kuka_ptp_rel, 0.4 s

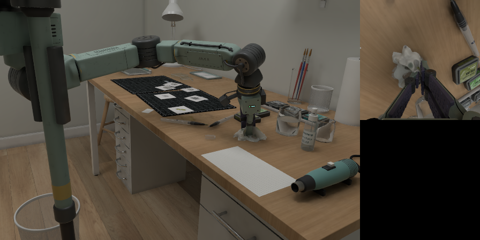R joints 32 100 90 84 -79 -95 -41, 459 -578 760, 34 -9 -94, 91 29 30, 2. Torso joints 497. Camera -454 -579 1101, 91 23 -34, 25 -97 4

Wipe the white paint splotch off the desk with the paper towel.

PTP_REL {A1 0.53, A2 0.13, A3 0.28, A4 -0.99, A5 0.14, A6 -0.36, A7 0.13}
GRIP(4.9)
